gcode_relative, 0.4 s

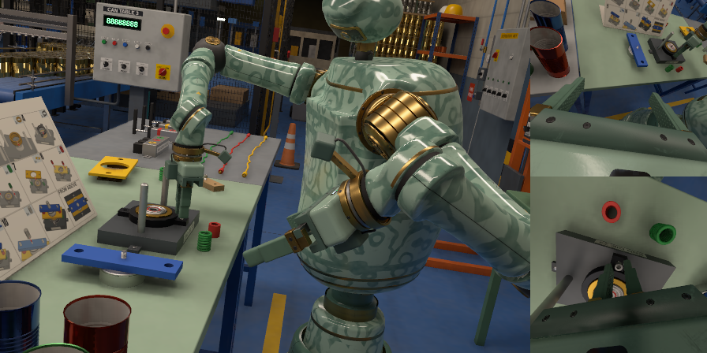R 412 -61 61, 0 1 -100, -26 96 0, 19. L 309 462 215, 59 -55 -59, -60 -79 14, 110. Base. Camera 466 1118 470, -19 -95 -25, -98 16 13

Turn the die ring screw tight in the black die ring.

T1 G91 G1 X-0.6 Y-0.2 Z-0.3 A0.0 B0.0 C-0.3 S8.8
